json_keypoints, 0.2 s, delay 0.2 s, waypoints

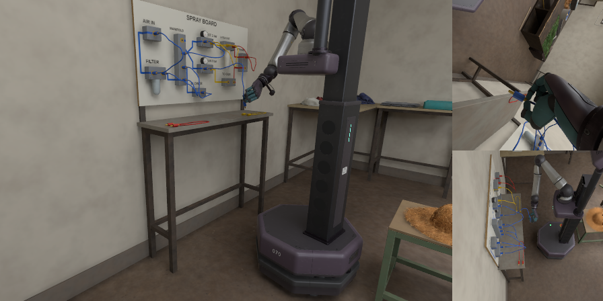R 365 147 890, 61 63 -49, -79 53 -30, 0, tips 18 36 106, 19 53 108, 6 43 69, -10 41 61, -21 40 56. Base. Camera -649 1198 996, 71 -66 -25, -68 -74 2
{"arm": {"points": [292.6, 71.3, 948.1, 373.2, 141.5, 892.7, 357.4, 152.0, 886.6], "thumb": [17.7, 35.7, 106.0], "index": [18.9, 53.1, 107.8], "middle": [6.5, 43.2, 69.2], "ring": [-9.8, 40.8, 61.5], "little": [-21.3, 40.1, 55.8]}, "base": [0.0, 0.0, 0.000]}

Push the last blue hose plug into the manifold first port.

{"arm": {"points": [305.7, 56.9, 1018.3, 381.8, 133.5, 965.0, 365.4, 140.7, 955.8], "thumb": [17.5, 39.4, 103.9], "index": [19.7, 49.3, 105.6], "middle": [6.4, 43.2, 69.0], "ring": [-9.9, 41.0, 62.1], "little": [-21.0, 39.8, 56.0]}, "base": [-0.2, 0.0, 0.000]}
